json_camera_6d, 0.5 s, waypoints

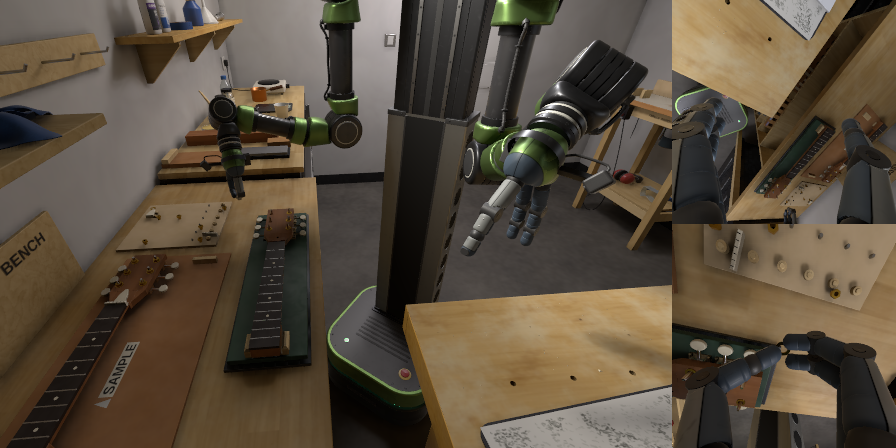R -287 -77 973, -4 81 58, -42 -54 73, 2, tips 0 -11 129, 12 8 131, -12 8 130. L 231 21 469, -22 89 40, -78 8 -62, 126, tips 0 75 145, 12 -74 147, -12 -74 147. Base. Camera 557, -2 -83 -56
{"right": {"position": [-0.287, -0.077, 0.973], "rotation": [-0.907, 0.217, -0.361, -0.420, -0.542, 0.728], "gripper": 0.002, "thumb": [0.000, -0.011, 0.129], "index": [0.012, 0.008, 0.131], "middle": [-0.012, 0.008, 0.130]}, "left": {"position": [0.231, 0.021, 0.469], "rotation": [0.584, 0.445, -0.679, -0.782, 0.084, -0.618], "gripper": 0.126, "thumb": [0.000, 0.075, 0.145], "index": [0.012, -0.074, 0.147], "middle": [-0.012, -0.074, 0.147]}, "base": [0.000, 0.000, 0.000]}

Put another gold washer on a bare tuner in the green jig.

{"right": {"position": [-0.191, -0.034, 0.916], "rotation": [-0.607, 0.454, -0.652, -0.785, -0.472, 0.402], "gripper": 0.000, "thumb": [0.000, -0.010, 0.129], "index": [0.012, 0.007, 0.130], "middle": [-0.012, 0.007, 0.130]}, "left": {"position": [0.231, 0.021, 0.470], "rotation": [0.577, 0.439, -0.688, -0.790, 0.087, -0.607], "gripper": 0.126, "thumb": [0.000, 0.075, 0.145], "index": [0.012, -0.074, 0.147], "middle": [-0.012, -0.074, 0.147]}, "base": [0.000, 0.000, 0.000]}
